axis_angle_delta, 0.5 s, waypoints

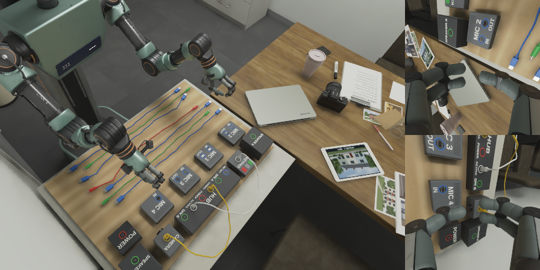R 692 -240 174, 62 0 -78, 78 0 62, 18, tips 0 -18 129, 12 17 130, -12 17 130. L 689 237 174, 62 0 -78, -78 1 -62, 18, tips 0 18 129, 12 -17 130, -12 -17 130. Base. Camera 945 -464 1006, -23 48 -84, 84 54 8

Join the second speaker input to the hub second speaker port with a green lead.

right position: -0.4 -0.1 0.3; rotation: 0.17 -0.99 0.00 0.3; gripper: 1.8; thumb: 0.0 0.0 0.0; index: 0.0 0.0 0.0; middle: 0.0 0.0 0.0
left position: -0.4 -0.1 0.3; rotation: 0.17 -0.99 -0.02 0.3; gripper: 1.8; thumb: 0.0 0.0 0.0; index: 0.0 -0.1 0.0; middle: 0.0 0.0 0.0
base: -8.8 1.3 -7.6
